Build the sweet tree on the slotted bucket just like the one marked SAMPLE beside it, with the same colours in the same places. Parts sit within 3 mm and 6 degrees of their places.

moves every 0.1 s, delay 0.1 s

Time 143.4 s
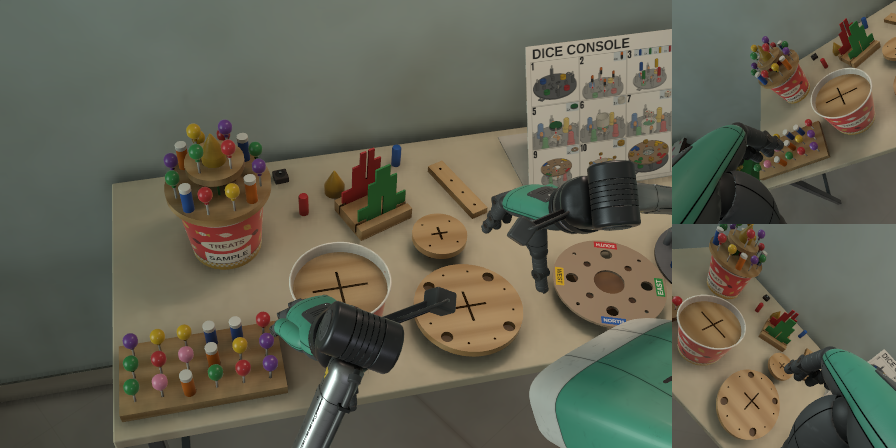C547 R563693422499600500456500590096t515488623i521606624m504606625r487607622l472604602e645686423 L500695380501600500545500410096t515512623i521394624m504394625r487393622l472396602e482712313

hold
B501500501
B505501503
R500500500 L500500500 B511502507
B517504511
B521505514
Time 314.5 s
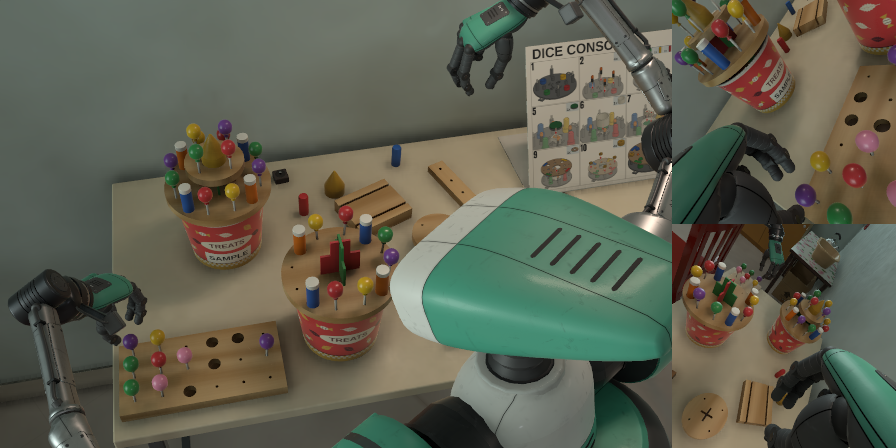C547 R561690511500600500402500480022t515528625i524565626m507565626r490540566l478540559e634690474 L417754434500600500459500409032t515476624i524430625m506429625r490460566l478461559e443707341

L501510500
L501518500500499501500
L501521500
L502518500
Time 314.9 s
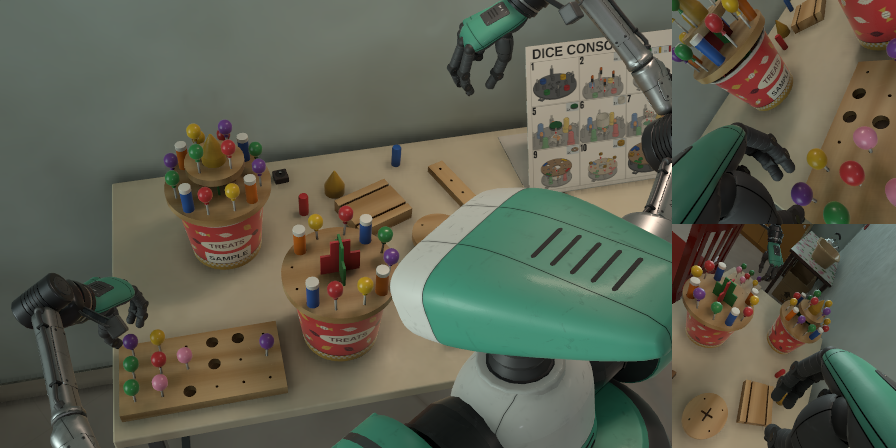C547 R561690511500600500402500480022t515528625i524565626m507565626r490540566l478540559e634690474 L417758434499600500459500409032t515476624i524430625m506429625r490460566l478461559e443709340

L501511500
hold
hold
hold
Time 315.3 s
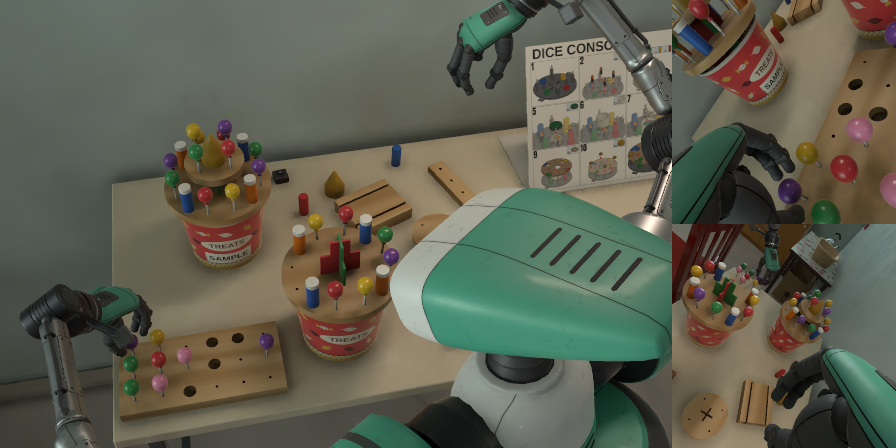C547 R561690511500600500402500480022t515528625i524565626m507565626r490540566l478540559e634690474 L417762434499600500460500409032t515476624i524430625m506429625r490460566l478461559e443710340

hold
Lt500498500i500502500m500502500
Lt500496500i500504500m500504500
hold
Lt500496500i500504500m500504500
Lt500497500i500504500m500504500
Lt500497500i500504500m500504500
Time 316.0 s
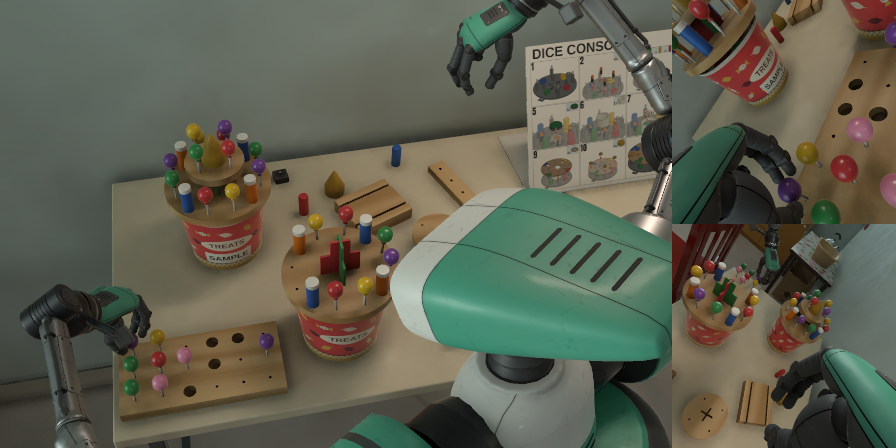C547 R561690511500600500402500480022t515528625i524565626m507565626r490540566l478540559e634690474 L417762434499600500460500409023t515472624i524435625m506434625r490460566l478461559e443710340

Lt501500500i499500500m501500500
Lt501494498i499501499m500501499r500499499l501500499
Lt501489497i499504499m500504498r500500497l501500497
Lt501487497i499506499m500506498
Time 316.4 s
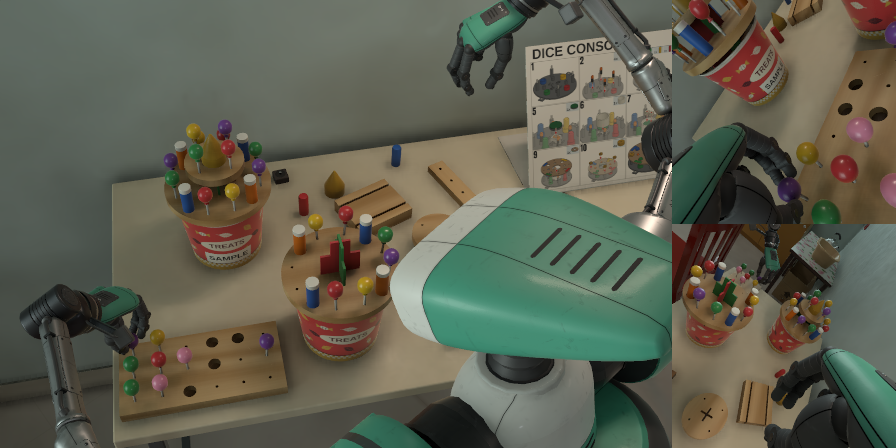C547 R561690511500600500402500480022t515528625i524565626m507565626r490540566l478540559e634690474 L417762434499600500460500409019t515470624i523436625m506436625r490460565l479461559e443710340

L500498500m500506498r500500497l501500497
L500490500t500489497i499507498m500507498r500500497
L500480500500501500500r500500497l500499498e500490500
L500470499500504500500r500500497l500500498
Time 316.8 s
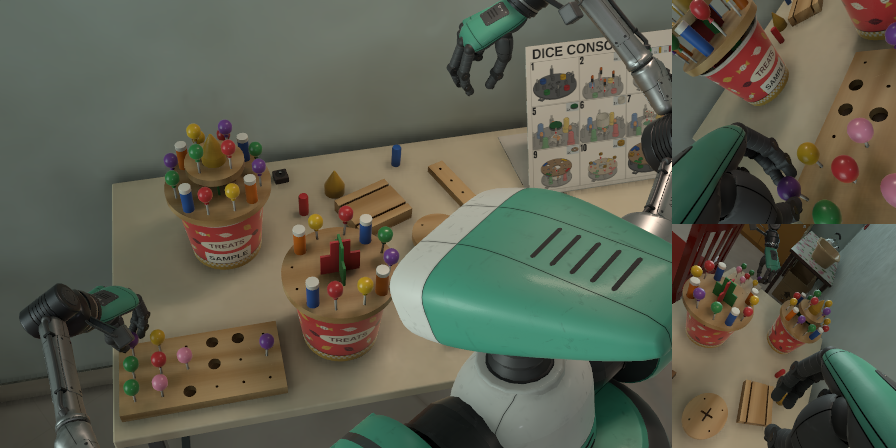C547 R561690511500600500402500480022t515528625i524565626m507565626r490540566l478540559e634690474 L417760434499600500460500409018t515469624i523437625m506436625r490460561l479461555e443708340

L502463500500508500500t501488497r500500497l500500498
L510456503500513500500
L520455506500517500500r500499498l500499498
L534463509499519500500e503485514
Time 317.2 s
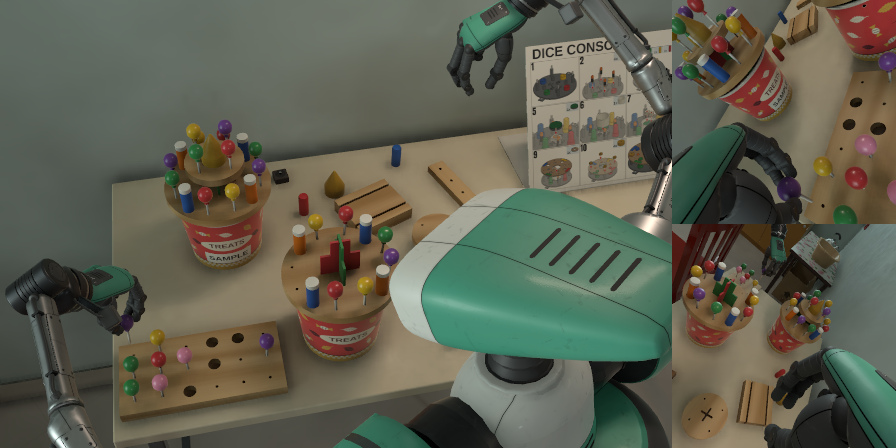C547 R561690511500600500402500480022t515528625i524565626m507565626r490540566l478540559e634691474 L418747435499600500451500413018t515469624i524437625m507436625r491460559l479461553e443705342

L545473512499519500500
L551479514499518500500r499499499l500499499
L552480514500518499500
L552480514500518499500e504491519
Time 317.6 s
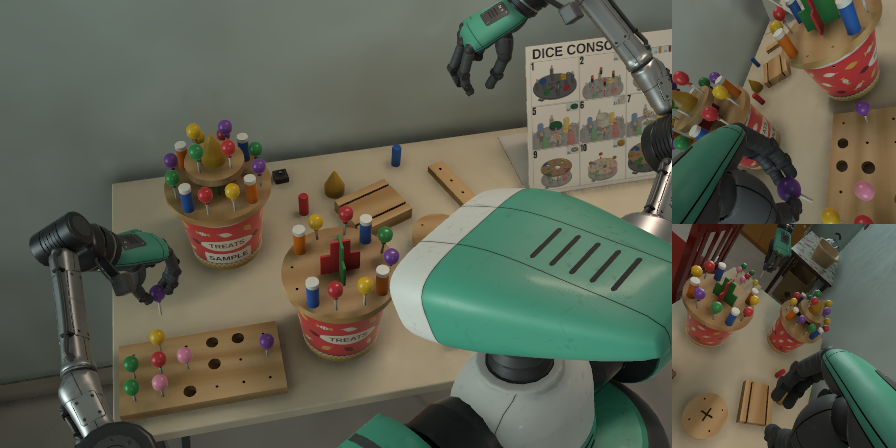C547 R561690511500600500402500480022t515528625i524565626m507565626r490540566l478540559e634691474 L437734440499600500428499431018t515469624i524437625m507436625r490459557l479459551e444700350

L552481514500518499500r500498499l500499500e505490523
L552481514500518500500e507490524
L552481514500518500500e509490527
L552481514500518499500
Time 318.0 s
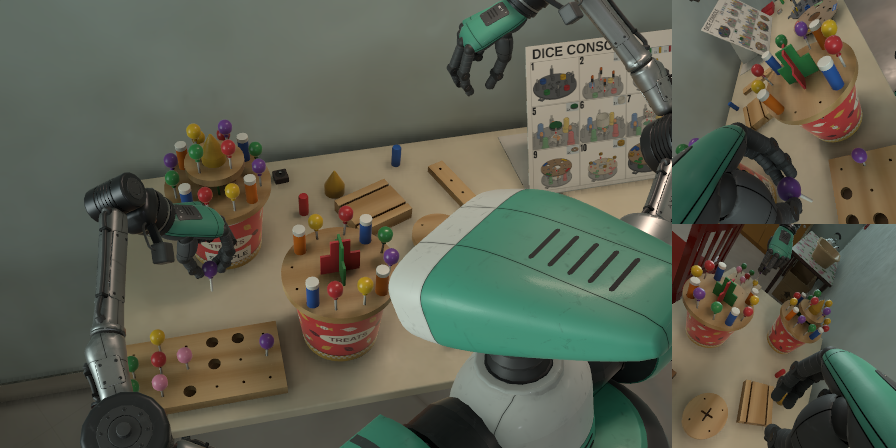C547 R561690511500600500402500480022t515528625i524565626m507565626r490540566l478540559e634690474 L458726446499600500413499451018t515469624i524437625m507436625r490457556l478458551e447695359

L551482513499518499500
L546483513500517499500
L540486512500514500500
L528495508500510500500e510494518
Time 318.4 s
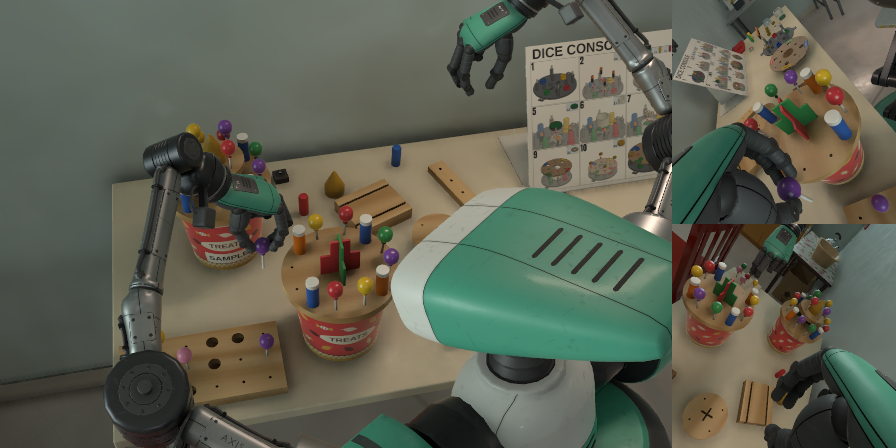C547 R561690511500600500402500480022t515528625i524565626m507565626r490540566l478540559e634690474 L477719452500600500404500474018t515469624i524437625m507436625r490457556l478458551e452693371

L518502504500506500500
hold
L502501500
hold
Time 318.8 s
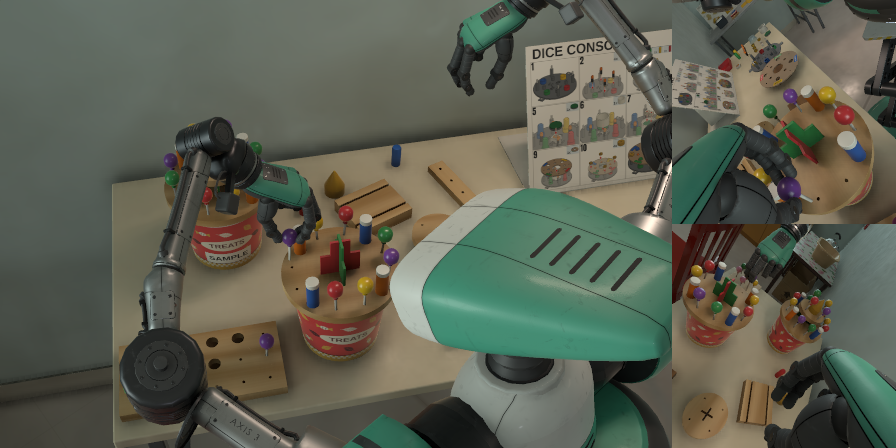C547 R561690511500600500402500480022t515528625i524565626m507565626r490540566l478540559e634691474 L484719454500600500402500481018t515469624i524437625m507436625r490457556l478458551e453692373

hold
hold
L500502499499500499500
L500504499497500498500
L499506499496500497500
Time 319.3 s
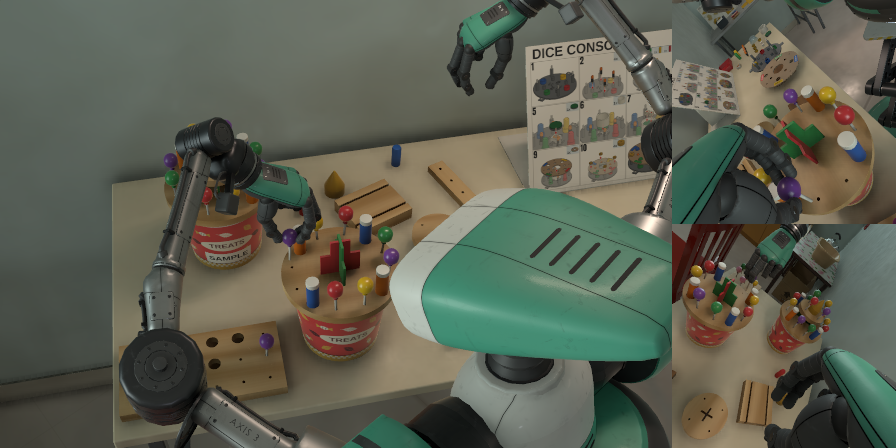C547 R561690511500600500402500480022t515528625i524565626m507565626r490540566l478540559e634691474 L484720453501600499402501481018t515469624i524437625m507436625r490457556l478458551e453693374

L499506499496500497500
L500505500
L501504500
L502505501
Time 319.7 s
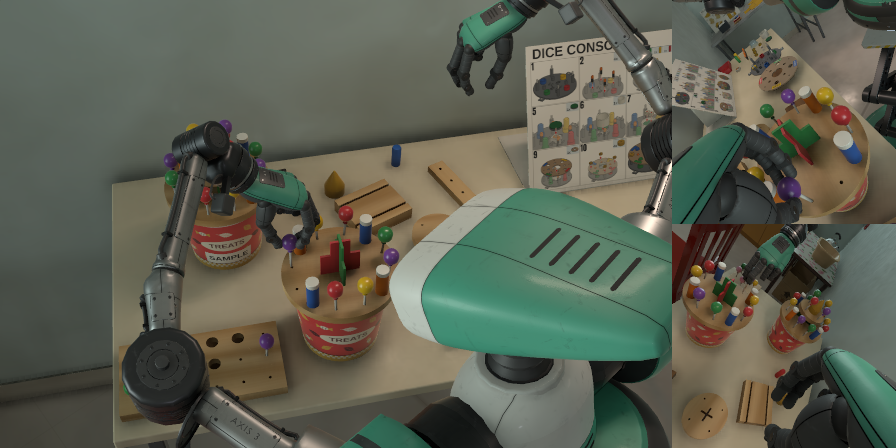C547 R561690511500600500402500480022t515528625i524565626m507565626r490540566l478540559e634691474 L483722453504600495402503481018t515469624i524437625m507436625r490457556l478458551e454694375

L502505501
L501505501
L500505500
L500505499
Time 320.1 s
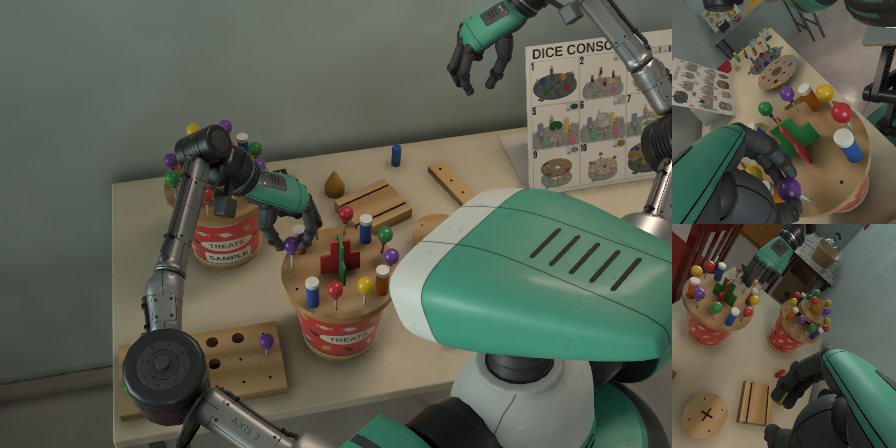C547 R561690511500600500402500480022t515528625i524565626m507565626r490540566l478540559e634691474 L484724454504600495402503481018t515469624i524437625m507436625r490457556l478458551e453696375

L500505499
L500503499t500488496i500505498
L500499500
L500499500
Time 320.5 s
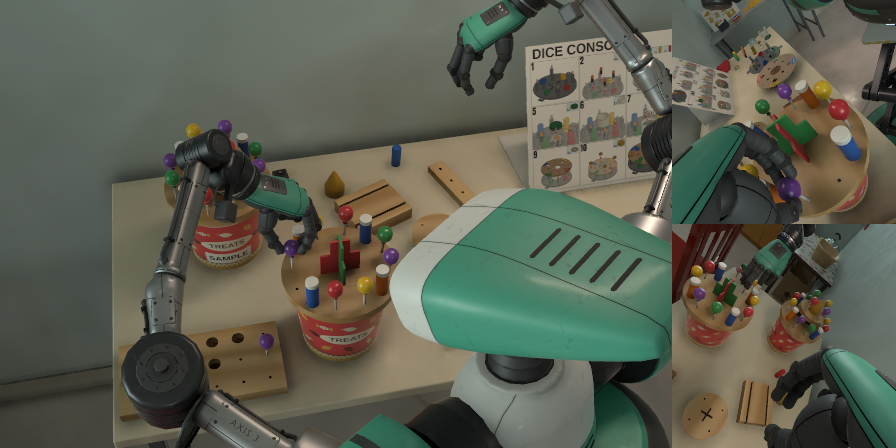C547 R561690511500600500402500480022t515528625i524565626m507565626r490540566l478540559e634691474 L484726453504600495402503481017t515469624i524437625m507436625r490457556l478458551e453696374

hold
hold
hold
hold
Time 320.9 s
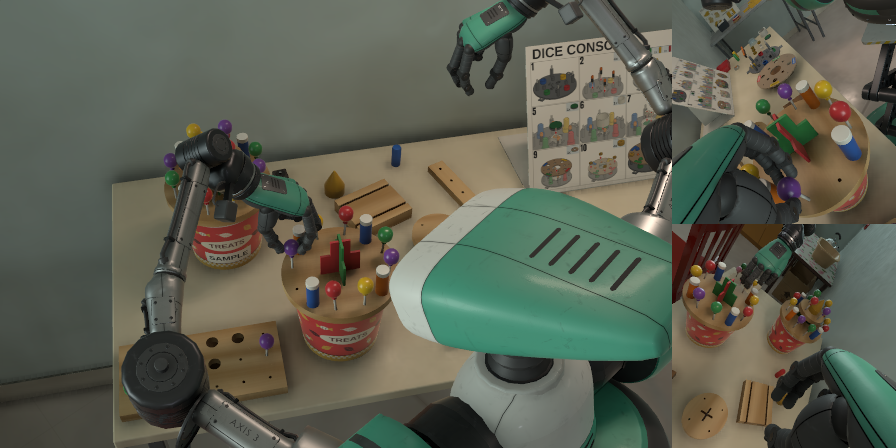C547 R561690511500600500402500480022t515528625i524565626m507565626r490540566l478540559e634691474 L484726453504600495402503481017t514469624i524437625m507436625r490457556l478458551e453696375

hold
hold
hold
hold
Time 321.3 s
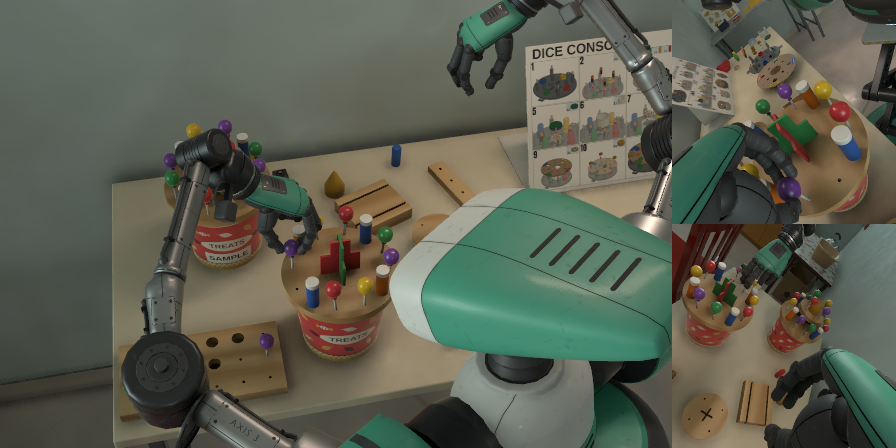C547 R561690511500600500402500480022t515528625i524565626m507565626r490540566l478540559e634691474 L484726453504600495402503481017t514469624i524437625m507436625r490457556l478458551e453696375

hold
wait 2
Lt502488496i499504499m499507497
hold
hold
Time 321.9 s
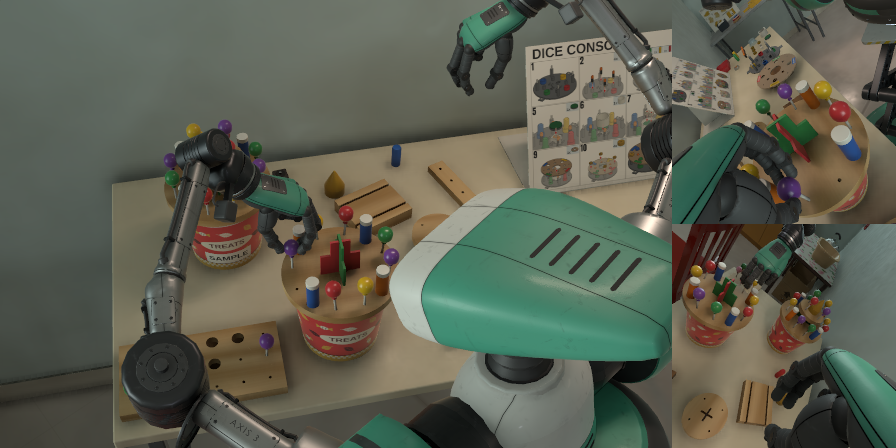C547 R561690511500600500402500480022t515528625i524565626m507565626r490540566l478540559e634691474 L484726453504600495402503481017t515469624i524437625m506437625r490457556l478458551e453696375

Lt501489497m500506498
Lt500495499i500502500m500503499
Lt499500500i500499500m500499500
Lt500501500m500499500
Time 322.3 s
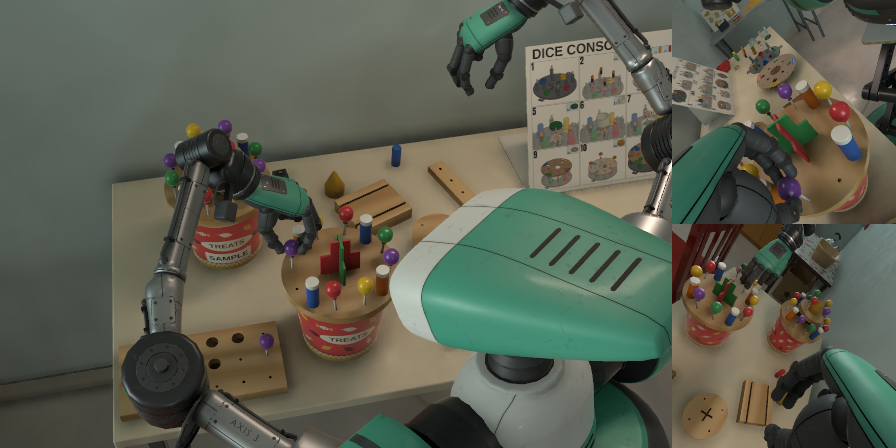C547 R561690511500600500402500480022t515528625i524565626m507565626r490540566l478540559e634691474 L484726453504600495402503481018t515470624i524436625m506436625r490457556l478458551e453696375

Lt500502500i500498500m500498500
Lt500502500i500498500m500498500
Lt500504500i500496500m500496500
Lt500504500i500496500m500496500r500502504l501502502
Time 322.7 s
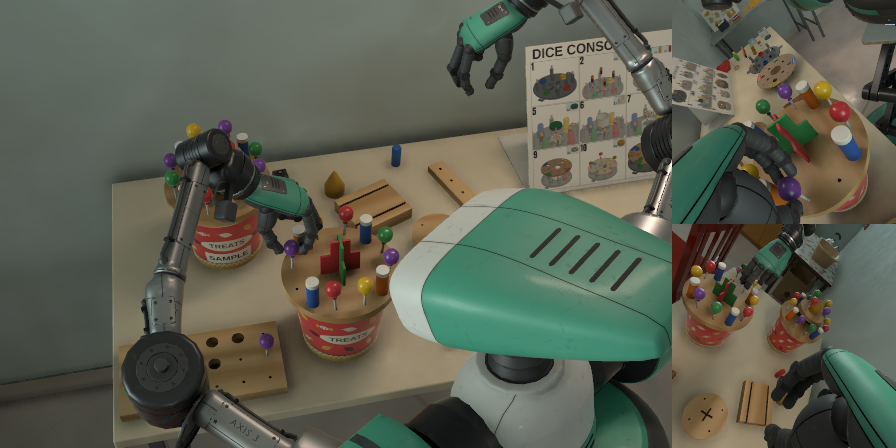C547 R561690511500600500402500480022t515528625i524565626m507565626r490540566l478540559e634691474 L484726453504600495402503481023t515472624i524434625m506434625r490457556l478458551e453696375

Lt500504500r500501503l500501503
Li499498500m500498500r500502506l501502506
Lr500501505l500501504
Lr500500504
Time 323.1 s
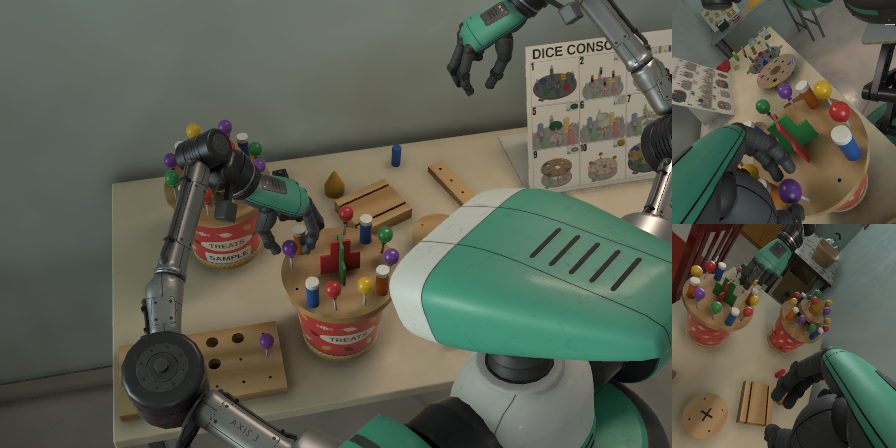C547 R561690511500600500402500480022t515528625i524565626m507565626r490540566l478540559e634691474 L484726453504600495402503481031t515476624i524430625m506430625r490459561l479460556e453696375

Lr500500502l500500502
L500492500r500500502l501501502
L500482500l500500502
L497471498500495500500r500500502l500500502
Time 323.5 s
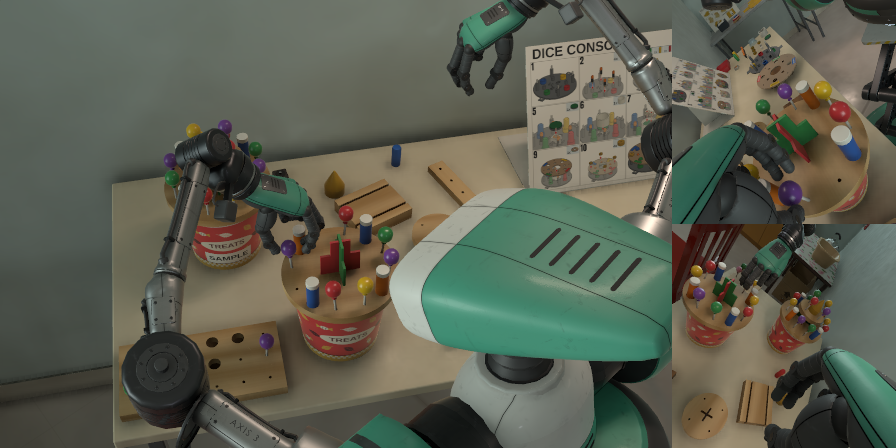C547 R561690511500600500402500480022t515528625i524565626m507565626r490540566l478540559e634691474 L484725453504600495402503481032t515476624i523430625m506429625r490459564l479461558e453696375

L492466496500489500500l500500501
L480479490500484501500e491490478
L467503484501483501500e484499468
L458523481501482501500
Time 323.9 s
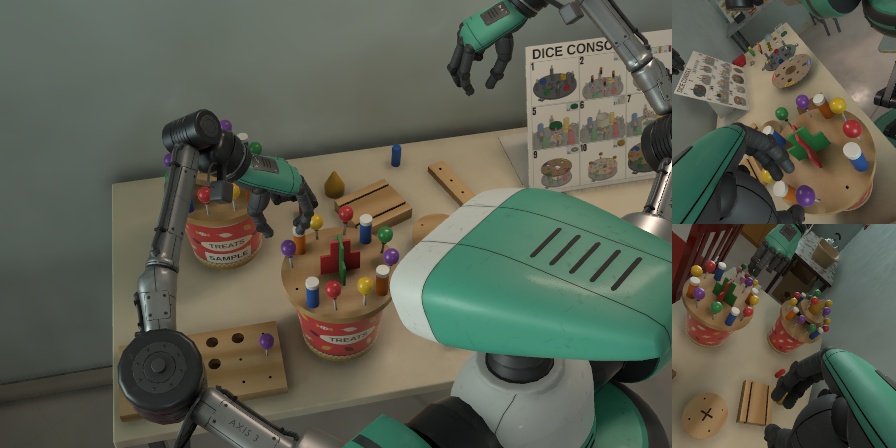C547 R561690511500600500402500480022t515528625i524565626m507565626r490540566l478540559e634690474 L479714451504600495406502466032t515476624i523430625m506429625r490459566l478461560e451692367

L455529480501483501500
L456529480500483501500
L457528480500484501500e489513465
L457528480501484501500e492510465
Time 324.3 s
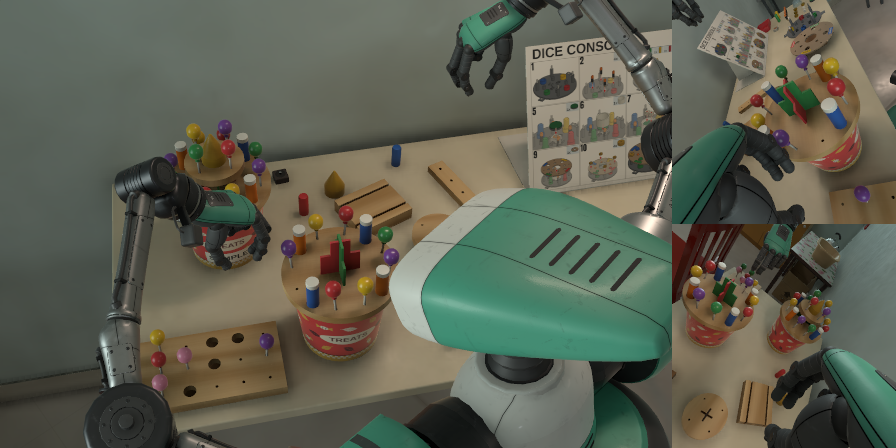C547 R561690511500600500402500480022t515528625i524565626m507565626r490540566l478540559e634691474 L461726443503600497417501444032t515476624i523430625m506429625r490459566l478461560e445698352

L457528481501484501500
L457527481501483501500
L457530480500483501500
L457529480500483502500
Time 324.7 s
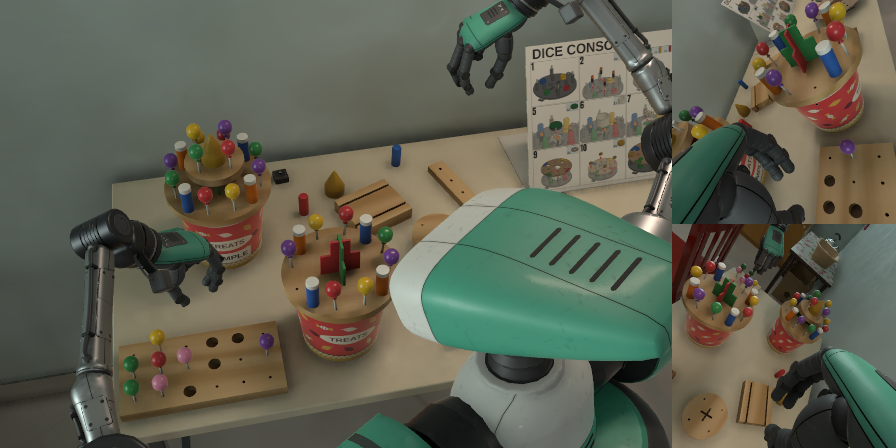C547 R561690511500600500402500480022t515528625i524565626m507565626r490540566l478540559e634691474 L444737435503600499432501427032t515476624i523430625m506429625r490459566l478461560e443702339

L457529481500484502500e500508476
L461526482501485502500e501506478
L464522484501486501500e501505483
L471518486500489501500
